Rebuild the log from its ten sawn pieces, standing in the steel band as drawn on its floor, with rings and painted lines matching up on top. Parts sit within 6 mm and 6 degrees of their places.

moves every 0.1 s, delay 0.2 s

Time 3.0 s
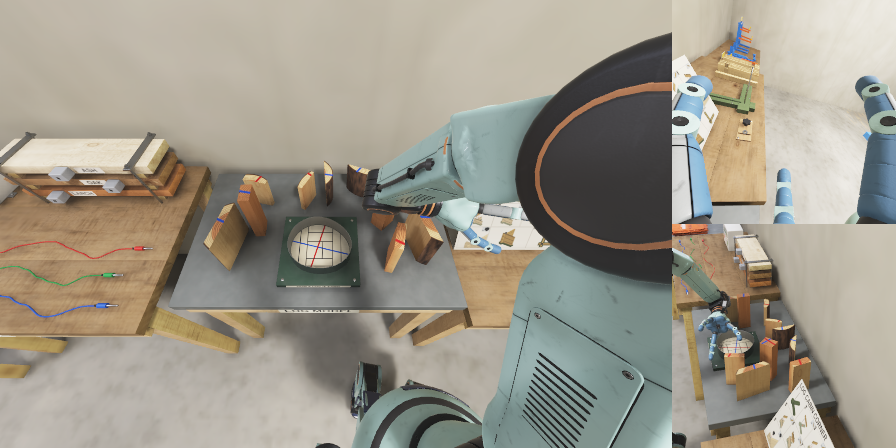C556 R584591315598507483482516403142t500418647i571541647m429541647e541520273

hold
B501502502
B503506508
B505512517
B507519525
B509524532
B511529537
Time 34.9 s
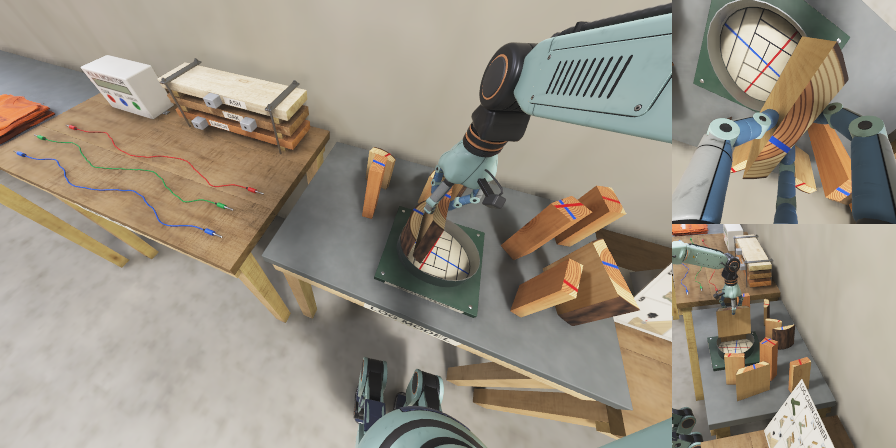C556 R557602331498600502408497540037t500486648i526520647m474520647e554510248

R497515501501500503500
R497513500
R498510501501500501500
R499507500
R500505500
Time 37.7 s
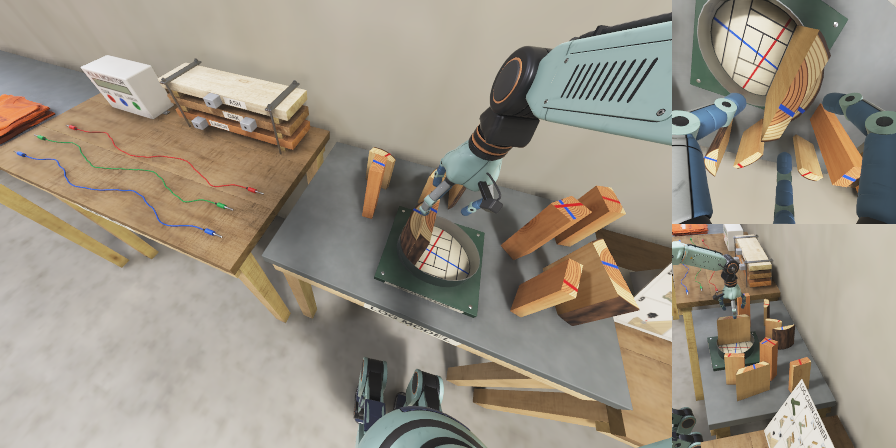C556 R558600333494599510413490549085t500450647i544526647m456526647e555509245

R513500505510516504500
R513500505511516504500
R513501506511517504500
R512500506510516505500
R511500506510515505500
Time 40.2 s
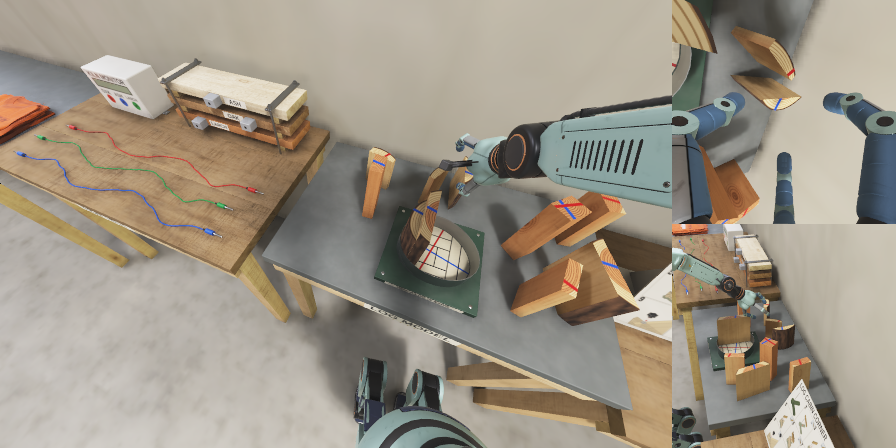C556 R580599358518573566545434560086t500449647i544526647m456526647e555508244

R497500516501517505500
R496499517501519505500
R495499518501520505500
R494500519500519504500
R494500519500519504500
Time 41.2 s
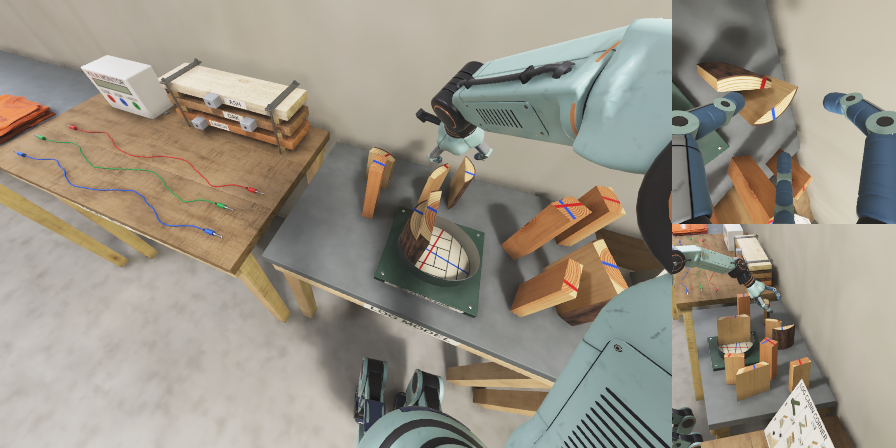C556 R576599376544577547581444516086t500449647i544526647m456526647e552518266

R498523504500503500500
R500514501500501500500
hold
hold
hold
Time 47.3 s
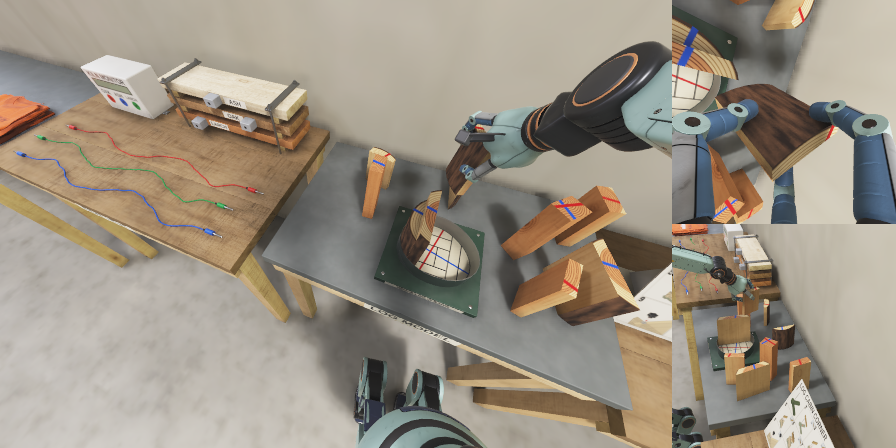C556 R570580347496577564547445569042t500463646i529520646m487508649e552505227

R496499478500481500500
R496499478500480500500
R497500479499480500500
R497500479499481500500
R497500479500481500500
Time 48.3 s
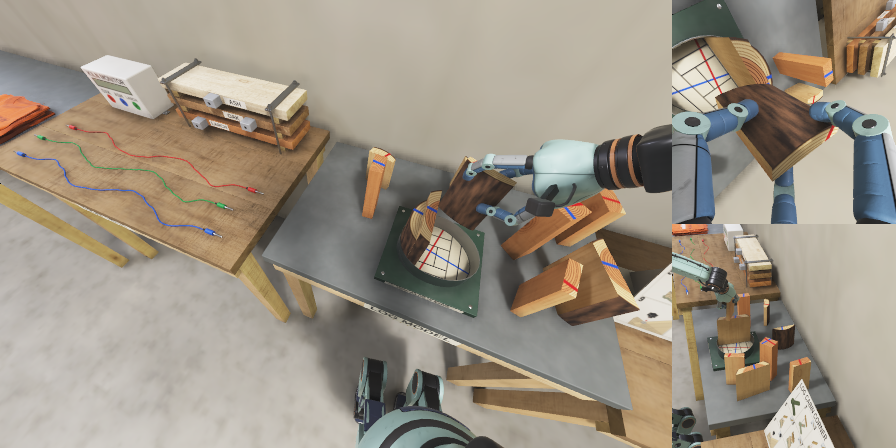C556 R565580323455576546490444582042t500463646i529520646m487508649e547505225

R496500480500482500500
R497502482499483500500
R498510488499488500500
R499516494500494500500
R499512497
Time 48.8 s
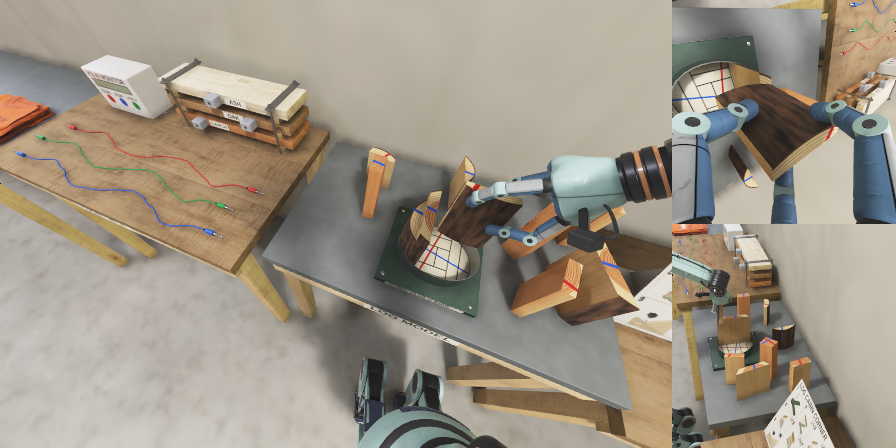C556 R563580311442576528463444575042t500463646i529520646m487508649e549505228

hold
hold
hold
R500501499502500499500
R500502498504501498500
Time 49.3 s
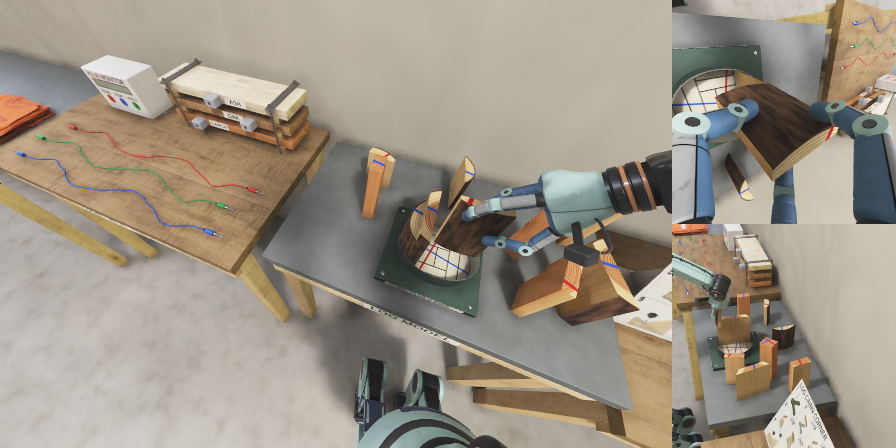C556 R562585310441576525459444573042t500463646i529520646m487508649e550505230

R501503498504501498500
R500503498503501498500
R500503499503501498500
R500503499
R501507499501500500500
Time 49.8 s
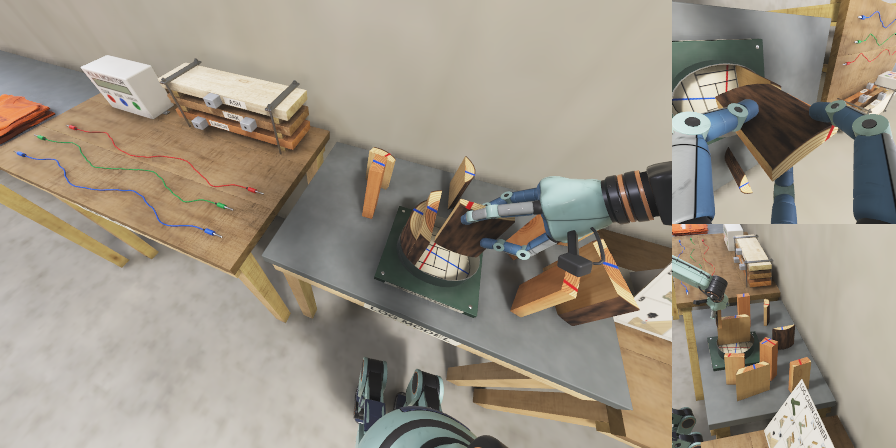C556 R562586309443577531459441570042t500463646i529520646m487508649e548505227

R500512500
R500522501
R499531500
R499535500
R499536500
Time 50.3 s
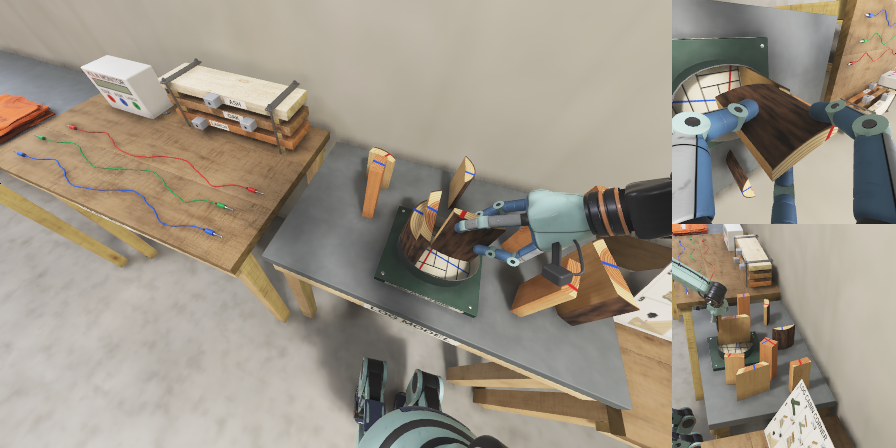C556 R562594309444576532459440569042t500463646i529520646m487508649e549505229

R499535500
R499533500
R499524500
R500516500
R500510500
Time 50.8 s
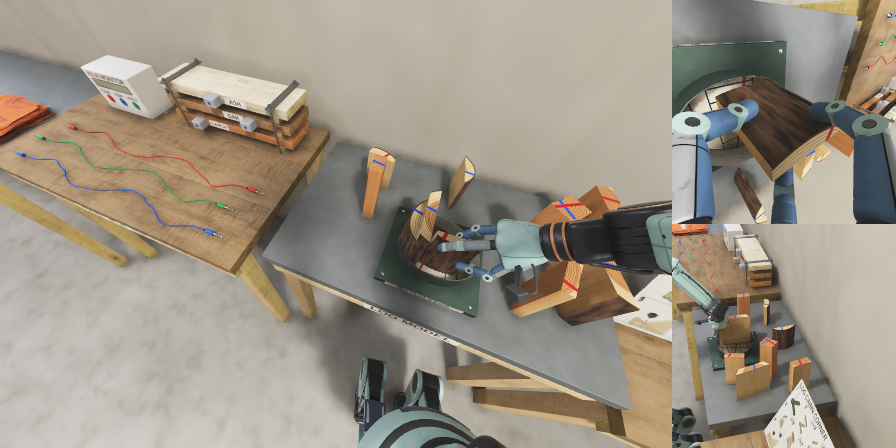C556 R562613309444576532459441569042t500463646i529520646m487507649e556507238

R500507500
R500504500
hold
hold
hold
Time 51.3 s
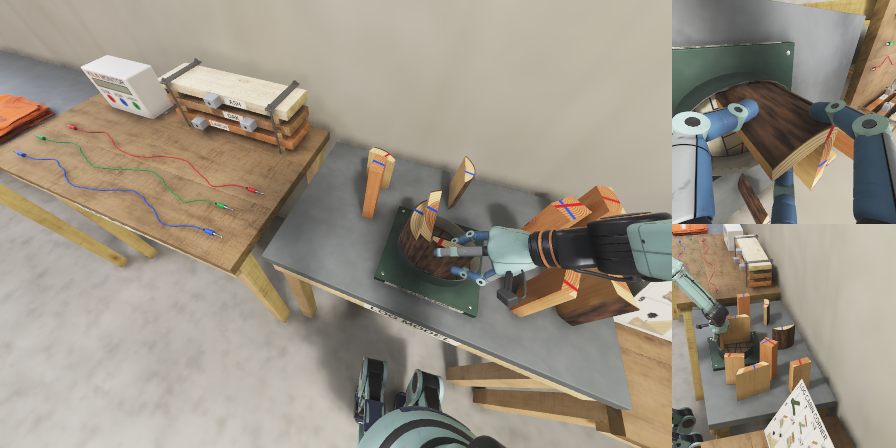C556 R562617309444576532459441569042t500463646i529520646m487507649e558508241

R499508500499500501500
R499517499498500502500
R499518500498500502500
R499515500
R499511499500500501500
R500508499
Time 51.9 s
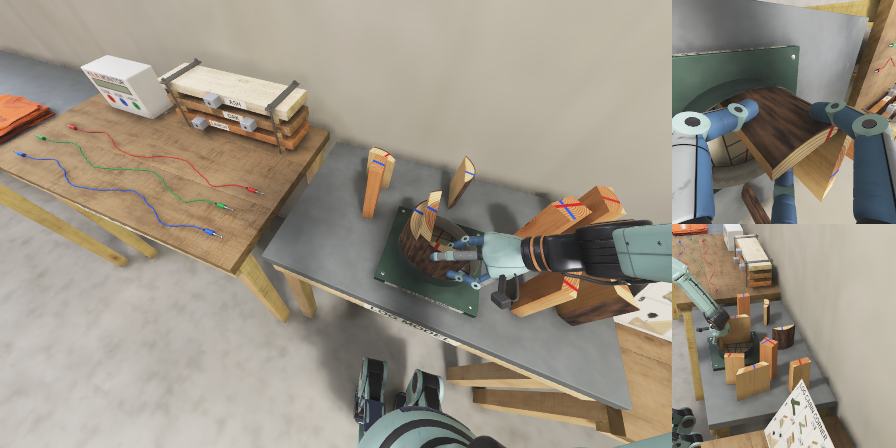C556 R561623309442576530460441570042t500463646i529520646m487507649e561510246

R500506500
R500505500499500500500
R500503500
hold
hold
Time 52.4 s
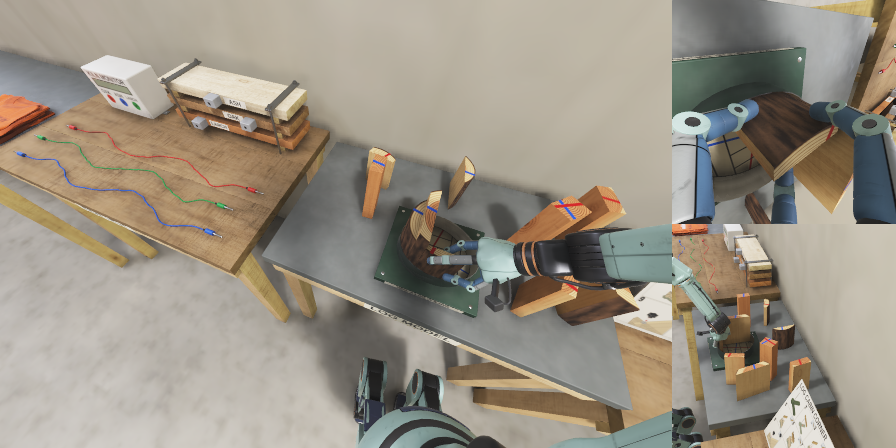C556 R561627309442575530460441571042t500464646i530520646m488508649e564511249

Rt500493501i504496500m492504500
Rt500490501i507494500m493504499
Rt500488502i508493500
Rt500496501i503498500m495503500
R499500500t500504500i498503500m498500500
Rt500507499i496504500m499499499
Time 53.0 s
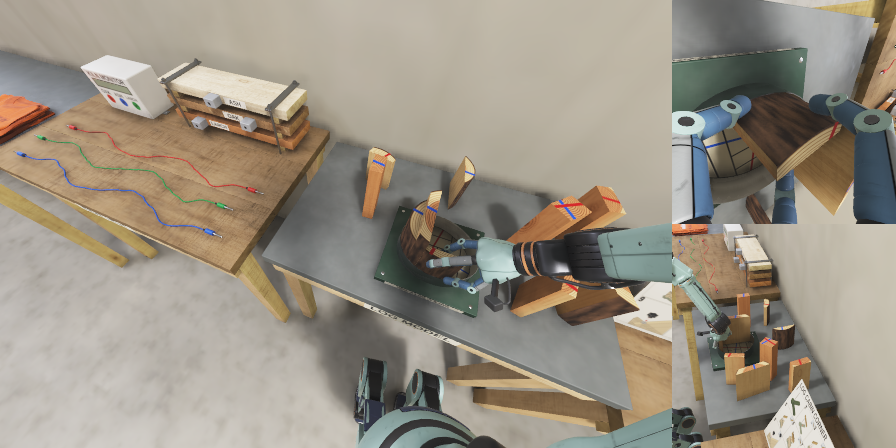C556 R561628309442576530460442571056t500454647i537515647m482512648e564511250

hold
Ri498501500
hold
Rt500501500
hold
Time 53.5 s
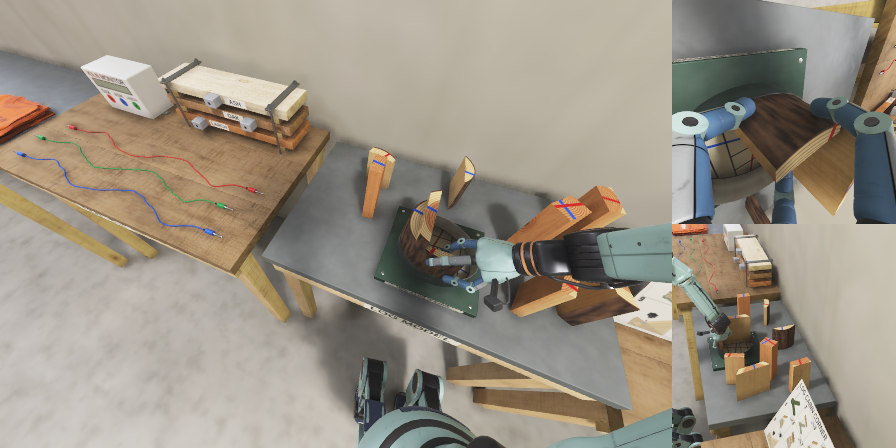C556 R561628309442576530460442571051t500460647i533519647m481511647e564511250

hold
R500490500t500493500i507505500m479512499
R500479500t500485500i514509500m472516499
R500467500
R500457500m486508499
R501451501
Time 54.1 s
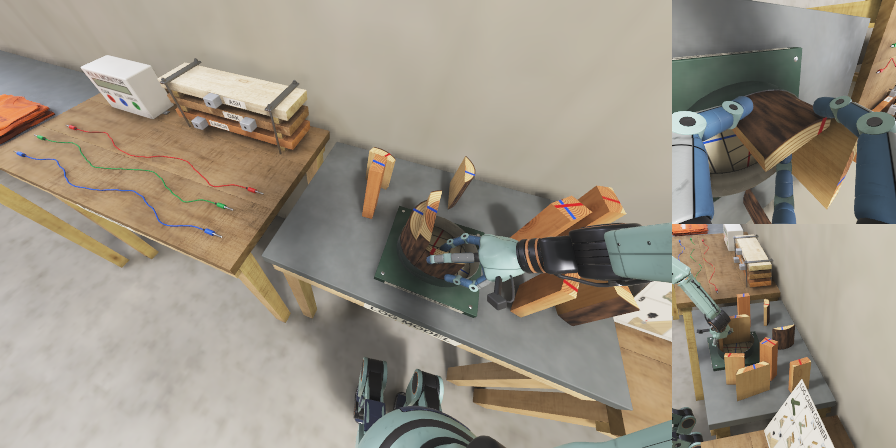C556 R561623309442576530460442571069t500454647i538522647m467519647e562510246

R501451505499502501500
R505465521496506502500i501500500
R508480539493511504500
R509493550491514505500
R508499552491515505500
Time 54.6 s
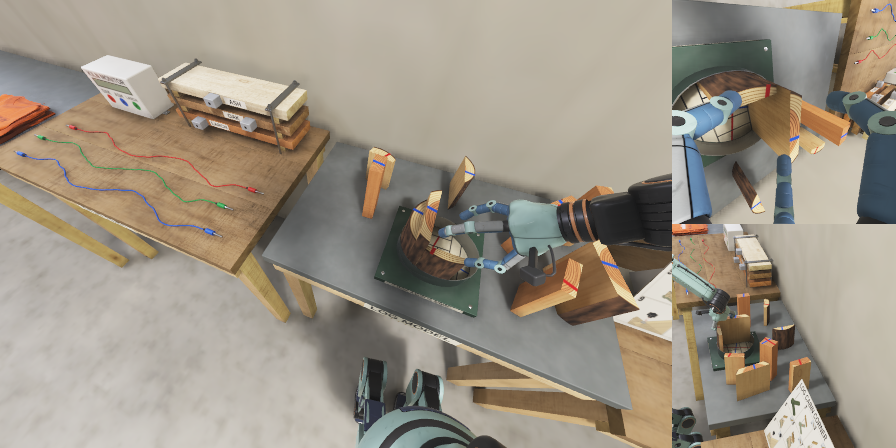C556 R562600313442576530464443574092t500446647i547527647m453527646e554506235

R506501552491516506500
R503501552491517506500
R500501551491516505500
R496501550491516505500
R492501548492516506500
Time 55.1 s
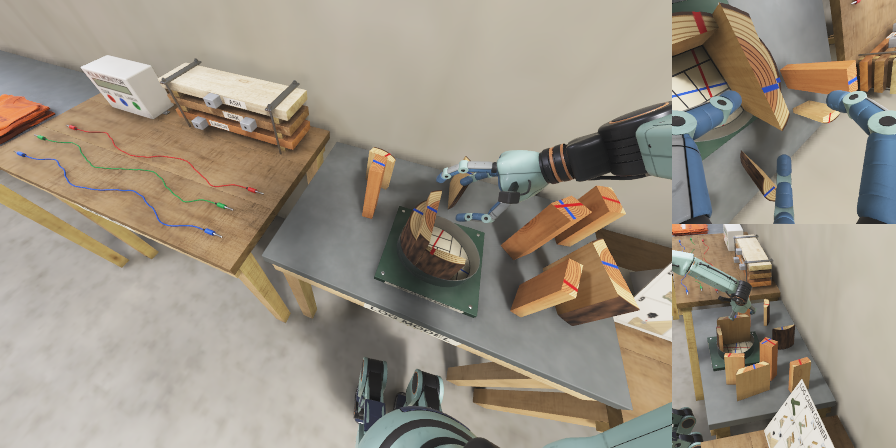C556 R565598340444576532492456590093t500446647i547527647m453527646e563512252

R488501547492516506500
R483501547491517506500
R479501546492517506500
R475501544492516506500
R472501542492516506500
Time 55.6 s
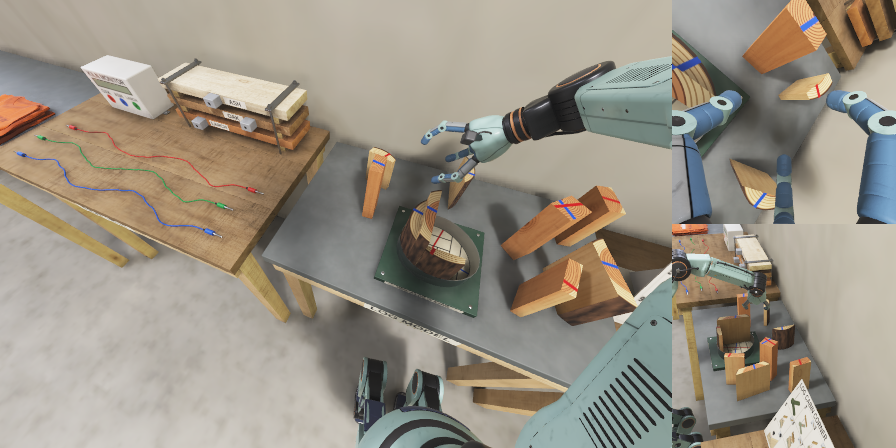C556 R560598366446577534522474594093t500446647i547527647m453527646e566521268

R469501542492516506500
R467503541492516506500
R470514535494514505500
R476525528495511505500
R484527517497507503500
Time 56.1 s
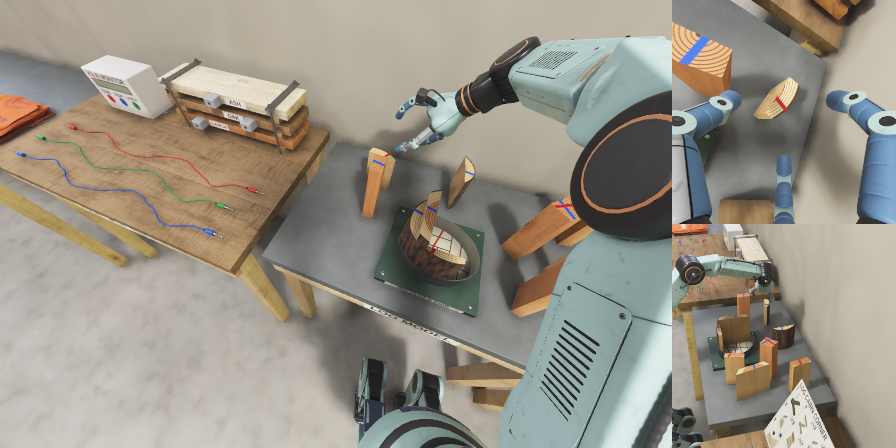C556 R545598389448577537551493586093t500446647i547527647m453527646e562531282

R492522509499504502500
R496512504
R499505501
hold
hold
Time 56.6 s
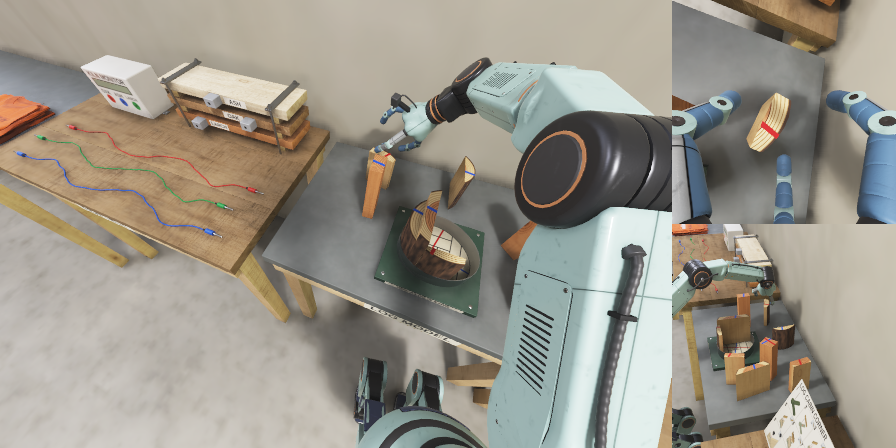C556 R537609398448576539561501579093t500446647i547527647m453527646e560539290

R501505500
R501512500
R500521500500501500500
R500528500
R500534500
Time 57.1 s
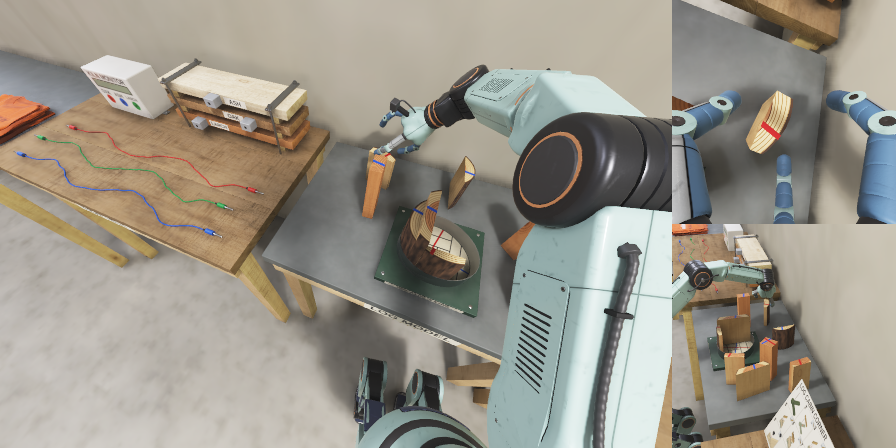C556 R537613398449576539561501579093t500446647i547527647m453527646e560540290

R500537500
R500532500
R500523500
R500512500
hold
